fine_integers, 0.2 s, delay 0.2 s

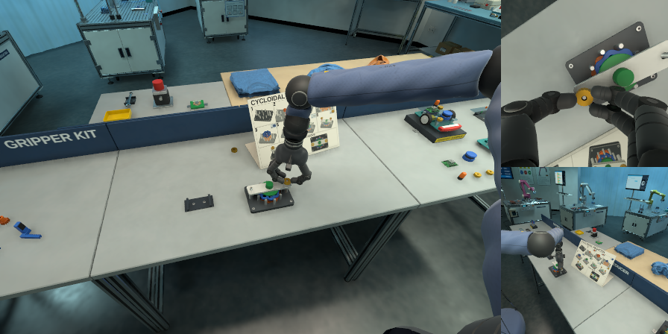R 705 -297 78, 1 0 -100, 52 85 1, 19, tips 0 -23 159, 15 18 161, -15 18 161. Base. Head -13 44. Camera 137 -25 752, 70 -16 -70, -23 -97 0
70512,-29734,7753,8444,30202,75,1873,0,-2292,15900,1517,1834,16054,-1517,1827,16066,0,0,0,-2281,7695

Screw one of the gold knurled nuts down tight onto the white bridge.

70498,-29920,7594,19342,24761,105,420,0,-1488,15479,1517,1130,15703,-1517,1085,15696,2,-3,-2,-2279,7692
